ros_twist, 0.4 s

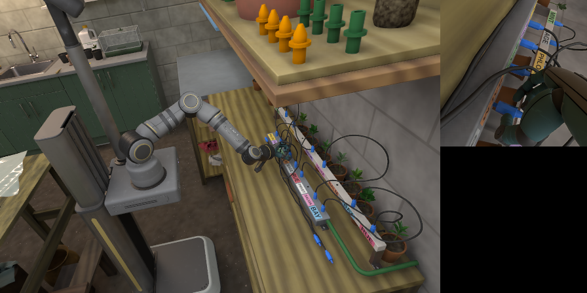R 672 10 51, 85 -24 -47, 33 94 11, 12, tips 14 22 91, 14 57 92, 5 37 63. Base. Camera 316 -849 814, 5 80 -60, 98 -16 -13

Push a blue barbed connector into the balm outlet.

twist: {linear: {x: 0.005, y: -0.004, z: 0.033}, angular: {x: 0.01, y: 0.16, z: 0.13}}
gripper: {position: 0.005}
thumb: {thumb_x: -0.001, thumb_y: 0.011, thumb_z: 0.001}
index: {index_x: 0.003, index_y: -0.016, index_z: -0.001}
middle: {middle_x: 0.000, middle_y: 0.000, middle_z: 0.000}
cmd_vel: {linear: {x: 0.000, y: 0.000}, angular: {z: 0.000}}
